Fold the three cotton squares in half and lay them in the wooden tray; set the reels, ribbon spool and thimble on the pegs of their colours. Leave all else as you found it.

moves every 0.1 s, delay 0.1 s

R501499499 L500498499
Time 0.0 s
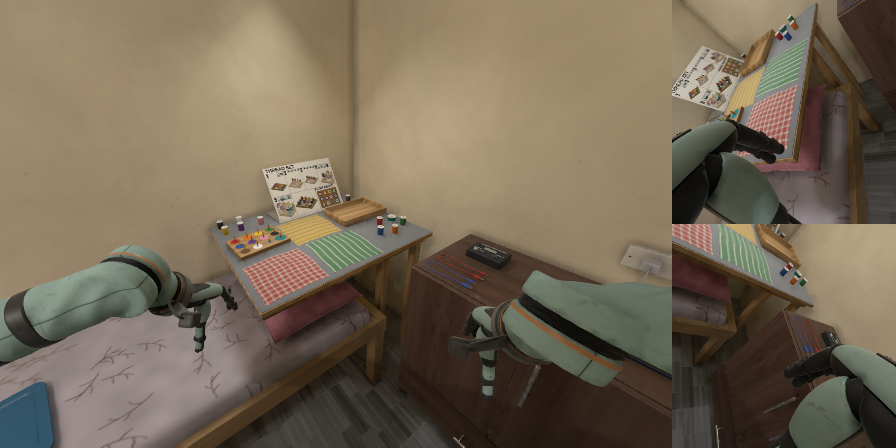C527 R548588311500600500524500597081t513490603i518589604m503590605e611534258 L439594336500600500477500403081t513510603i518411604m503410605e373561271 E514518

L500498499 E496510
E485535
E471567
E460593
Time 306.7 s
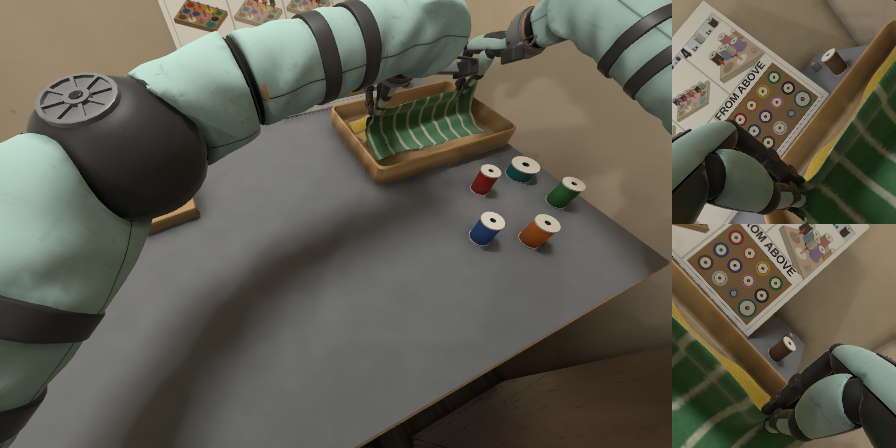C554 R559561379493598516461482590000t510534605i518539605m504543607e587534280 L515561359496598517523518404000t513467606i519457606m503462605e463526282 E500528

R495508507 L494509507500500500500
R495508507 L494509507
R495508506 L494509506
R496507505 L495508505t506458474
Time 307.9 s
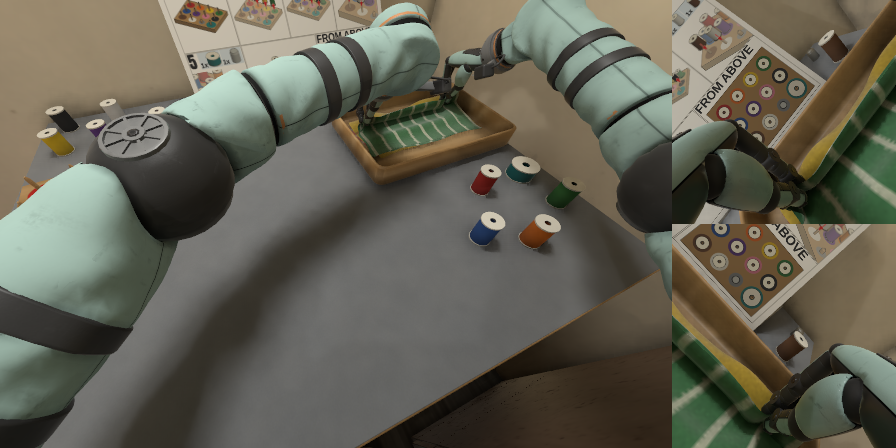C554 R557568385493598516461482590000t510534605i518539605m504543607e574537285 L513568366496598517523518404000t513466606i519457606m503462605e466531282 E500528

R499498495
Rt507533482i497482489m501488492 Lt504467482i496522488m501507495
Rt504512494i499500499m500499496 Lt502488494i498506497m500495499
Rt503495499i500511500m500509499 Lt500505499i499492500m500487501
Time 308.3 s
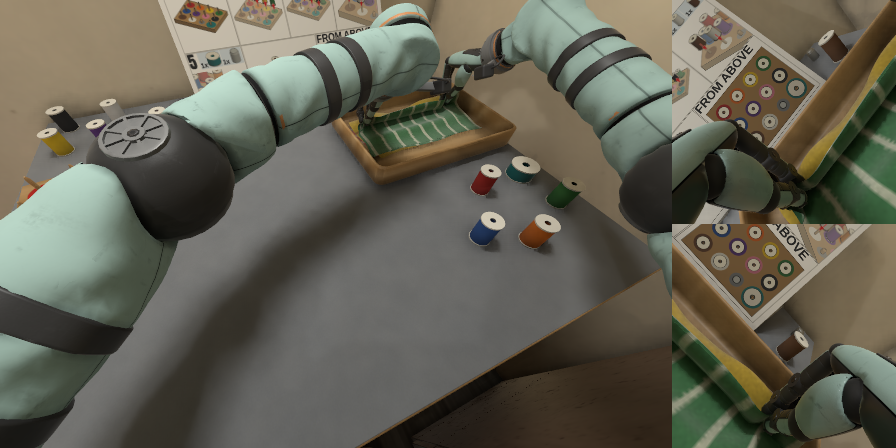C554 R557568385493598516461482590000t509534605i518541605m502544606e575537284 L513568366496598517523518404000t513466605i519455606m504460605e466531282 E500528

Rt503492499i500512500m502510499 Lt500509499i499489500m500486501
Rt504489500i499512500m501509500 Lt499511500i499492499m500487501
Rt501493501i499506501m501503500 Lt499507500i499496499m500494500
Rt500498500 Lt500502500i500500499m500499500
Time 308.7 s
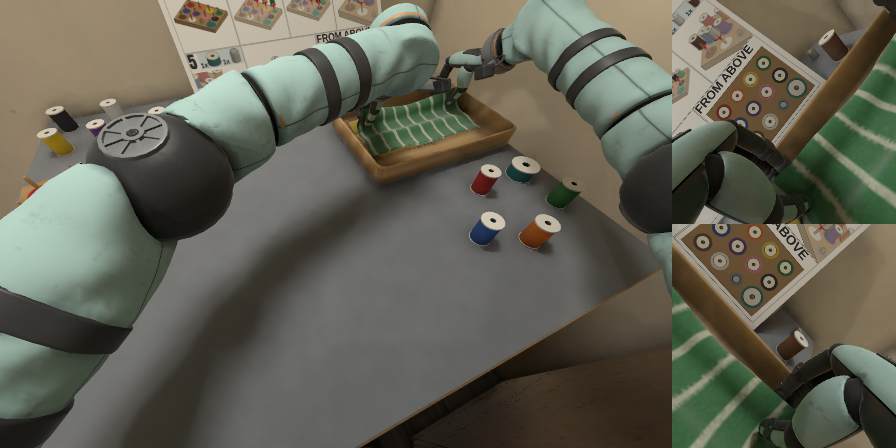C554 R557568385493598516461482590016t513525604i517554605m504554605e575537284 L513568366496598517523518404016t513474604i517446605m503446605e466531282 E500528

Ri500499500m500499500 Li500501500m500502500
Rt500501500
L498498498m500501500
R498497497502500500500 L497497500502500500500
R496495499504500501500 L496496501504500500500
R495493502506500503500 L495494503506500501500
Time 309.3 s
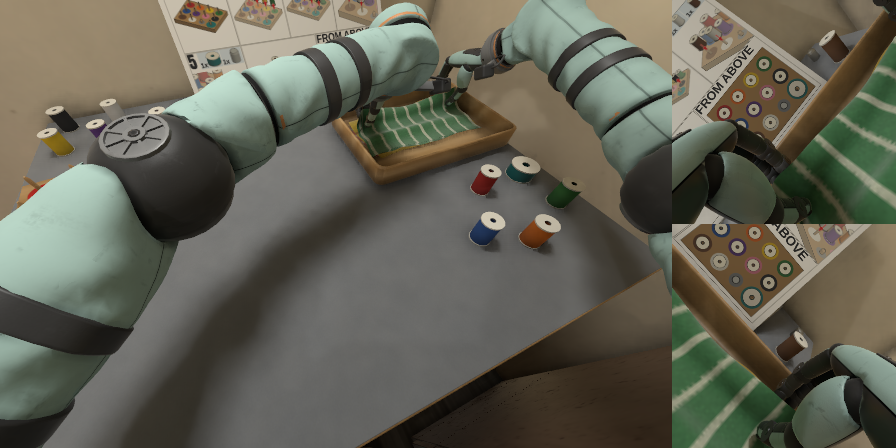C554 R556568385493598518461481590014t513526604i517553605m504553605e576537284 L513568366495598519523520405014t513474604i517447605m503447605e465531282 E500528

R495491504507500503500 L494492505507500502500
R496490503507500502500 L495490505507500501500e503498499
R496488500506500502500 L496489502506500501500e502496499
R498486498505500502500 L497486499506500501500
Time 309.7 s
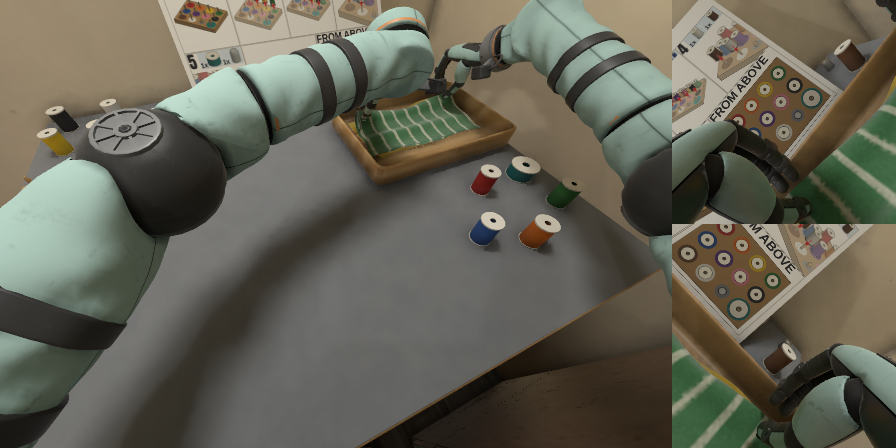C554 R555565389489596527461471588014t513526604i517553605m504553605e577538284 L511565370493596528522529407014t513474604i517447605m503447605e464529282 E500528

R499486496504500502500 L498485497505500501500
R499486495504500502500 L499486496503499501500
R499486495 L499486496502500501500
R501486494e501494498 L500486495
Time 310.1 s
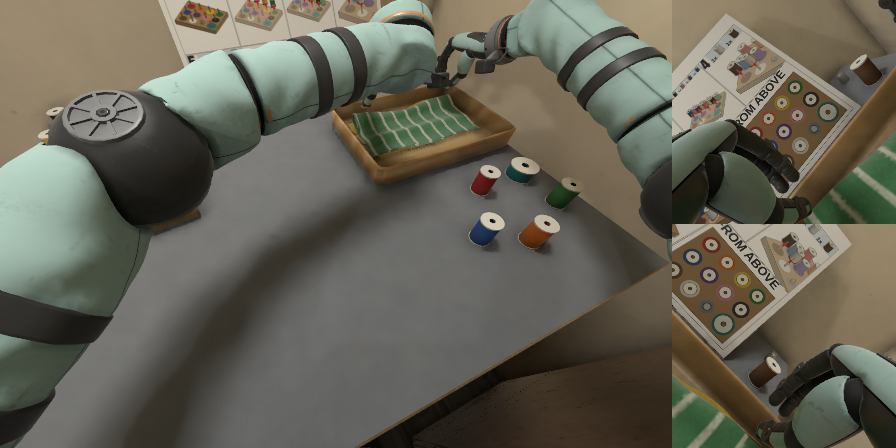C554 R555560389486594532462465586014t513526604i517553605m504553605e580537283 L511560370492594534522535409014t513474604i517447605m503447605e463527282 E500528

R500486493501500500500 L500486494501500500500
R501486492 L500487493
R501486491501500501500 L501487491
R502488491 L501488491501500500500
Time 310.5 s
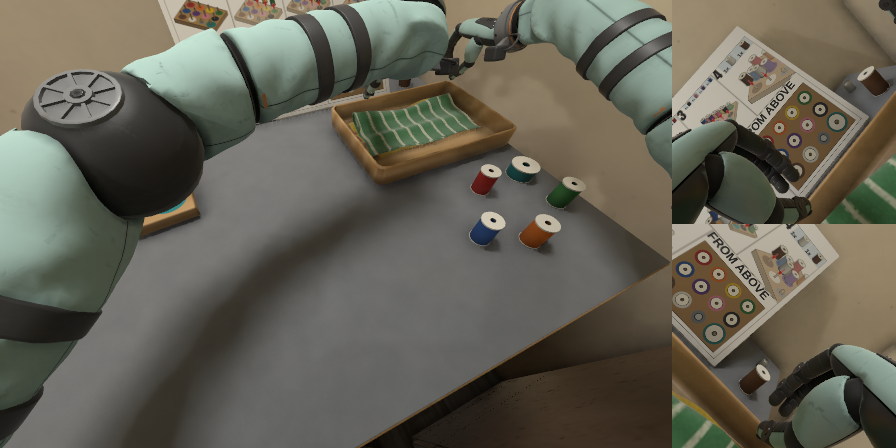C554 R555555387486593534463464585014t513526604i517553605m504553605e584534281 L511555368491593535522537409014t513474604i517447605m503447605e462524282 E500528

R501490491 L501490492
R500492492 L500493494
R500494494 L500495495
L499496496
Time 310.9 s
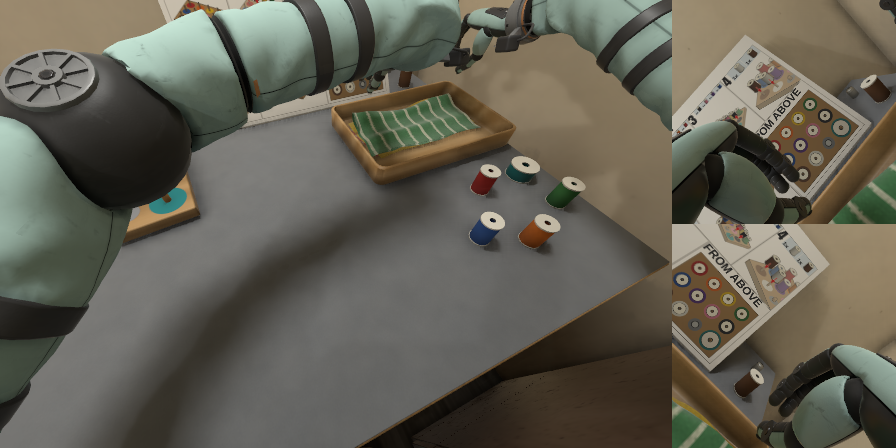C554 R556551384486593534463463585014t513526604i517553605m504553605e588533279 L513551366491593536522537410014t513474604i517447605m503447605e461522282 E500528

L499497497
hold
R499498497
hold
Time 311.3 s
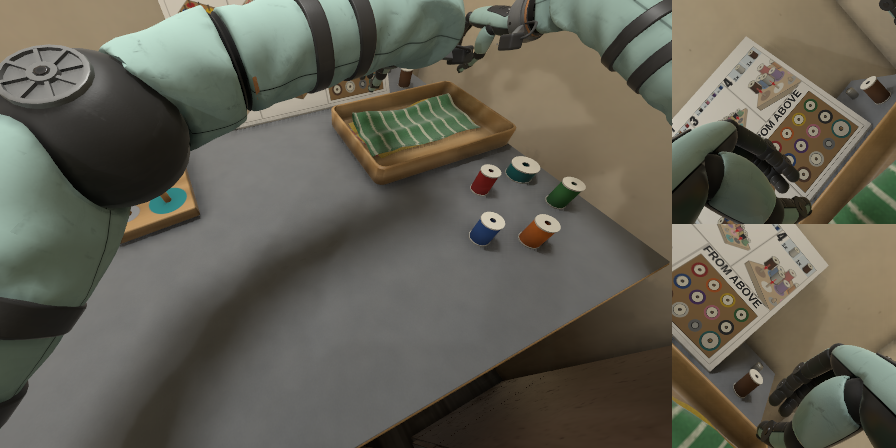C554 R557550384485593534463463585014t513526604i517553605m504553605e588533279 L513550365491593536522537410014t513474604i517447605m503447605e461522282 E500528

hold
L487496494499499500500t500503500i500497500m500497500
L475494490498499499500t500508500i500492500m500492500
L463493487497499499500t500513500i500487500m500487500e460489505
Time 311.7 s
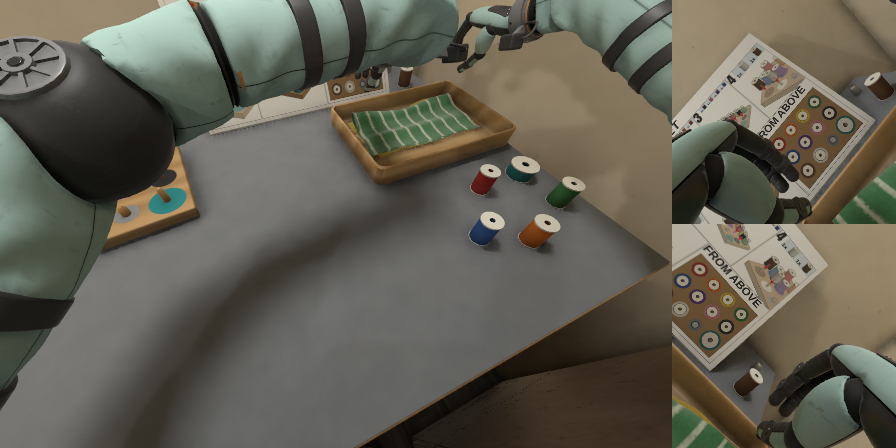C554 R557550384485593534463463585014t513526604i517553605m504553605e588533279 L509550364491593535522537410017t513476604i517446605m503446605e459521282 E500528

L454492484496498499500t500515500i500485500m500485500e453487502
L452491484496498499500m500489500e452491499
L452492485495498499500e457493497
L451494486495497499500t500503500
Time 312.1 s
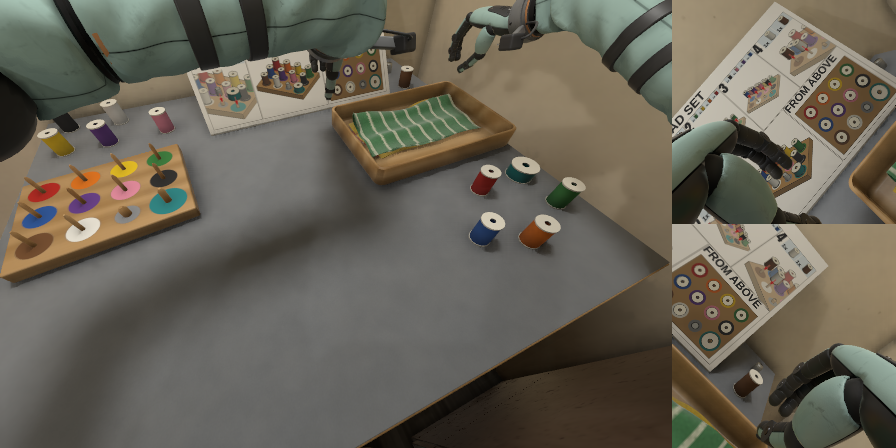C554 R557550384485593534463463585014t513526604i517553605m504553605e589533279 L488547357492595530525531408049t513491604i518430605m503430605e433514282 E500528

L451494487495497499500
L451495487495497499500
L451497487495498499500
L450498488495498499500
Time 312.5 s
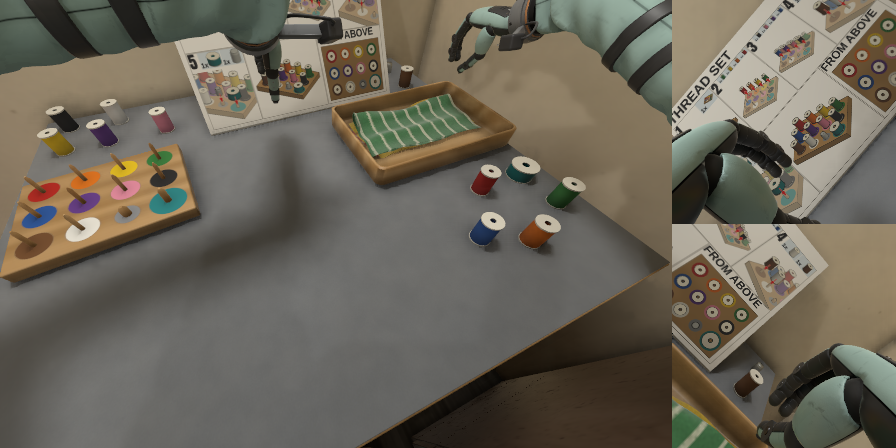C554 R557550384485593534463463585014t513526604i517553605m504553605e589533279 L467545352493597524529525408051t513493604i518429605m503429605e414513277 E500528

L450499489495497499500
L450499491496497499500
L450500492496498499500
L450501492495498498500
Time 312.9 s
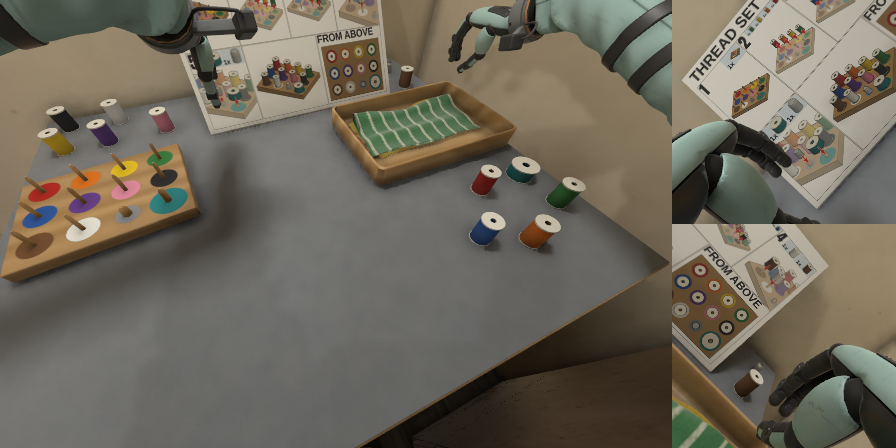C554 R557550384485593534463463585014t513526604i517553605m504553605e589533279 L445546348494598518533519407051t513493604i518429605m503429605e398514269 E500528

L450500493496498499500e475502480
L450501494496498499500e478504482
R500498498 L450501496496497499500e482506485
L450501497496497499500
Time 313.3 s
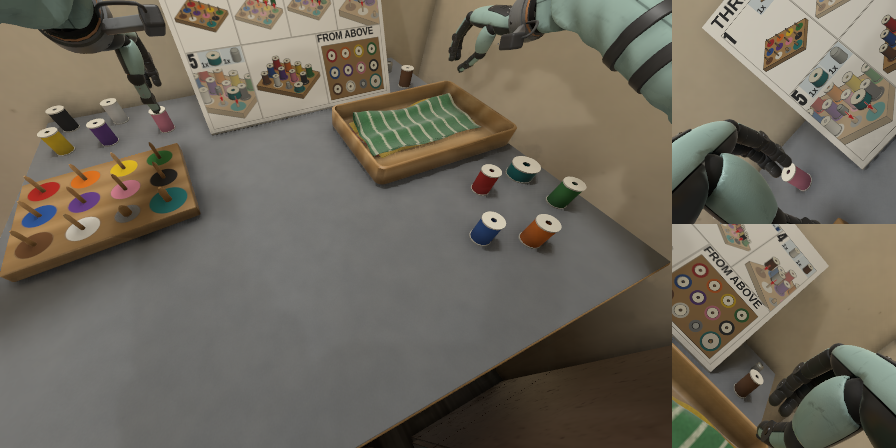C554 R557550384486593534463463585014t513526604i517553605m504553605e589533279 L423547346496599512536513408051t513493604i518429605m503429605e387516259 E500528

L451502497496498499500
L451502498497498499500
L452503499497498499500
L453503500497498499500
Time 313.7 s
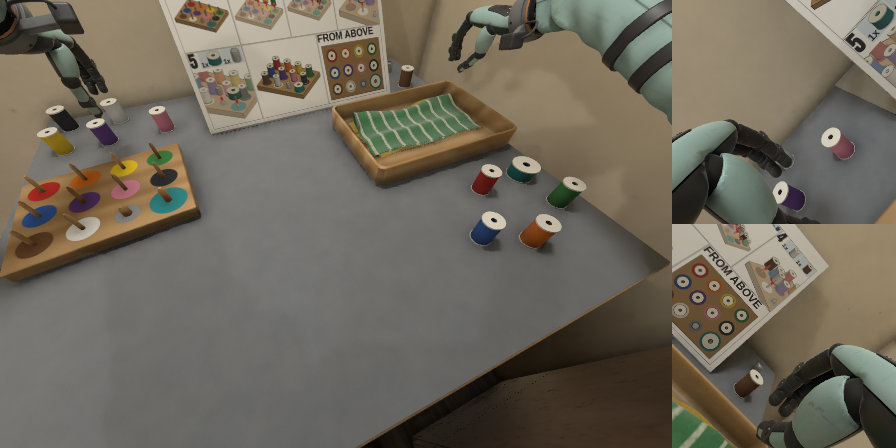C554 R557550384486593534463463585014t513526604i517553605m504553605e589533279 L401549345498600506539507408051t513493604i518429605m503429605e381518253 E500528

L453505501497499499500
L454509503498499499500
L455512505498499500500
L461512506498500500500
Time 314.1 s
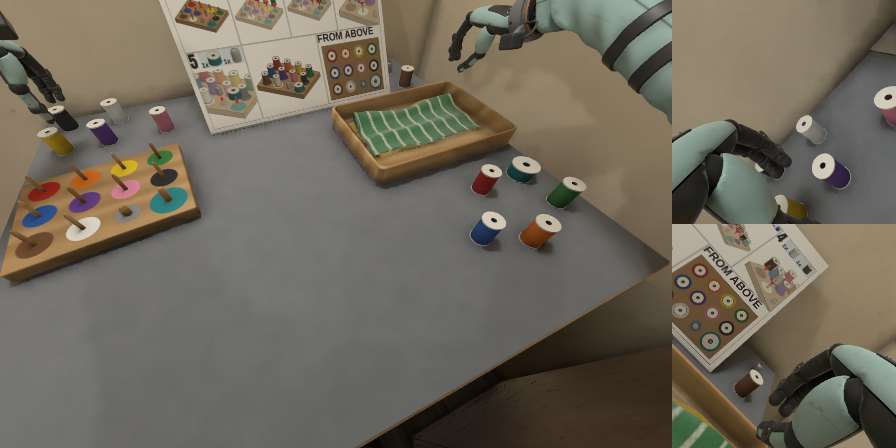C554 R557550384486593534463463585014t513526604i517553605m504553605e589533279 L380553347500600502540502409051t513493604i518429605m503429605e379521251 E500528

L467510506
L476508504500500500500
L484505503e505502510
L492502501500500500500
